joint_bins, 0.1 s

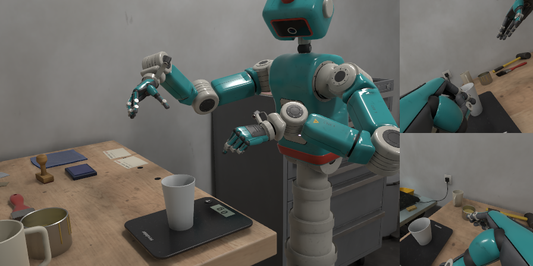R joints 78 18 -28 67 61 -74 43, 499 -46 1044, 0 73 -68, 100 0 0, 63, tips 10 -10 80, 14 71 82, 3 72 82, -8 73 79, -19 71 66. L joints 35 52 -35 132 12 -57 82, 400 109 957, 53 -45 -72, -84 -22 -49, 0, tips 14 -29 53, 11 -31 82, 4 -29 49, -7 -26 44, -15 -26 40. Torso joints 316. Camera 865 755 1205, -51 -82 -25, -84 54 -5

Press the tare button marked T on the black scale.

128 128 128 128 128 128 128 255 128 128 128 128 128 128 128 128 128 128 128 128 128 128 128 128 128 128 128 128 128 128 0 127 129 133 128 123 129 128 128 131 128 128 129 128 128 128 128
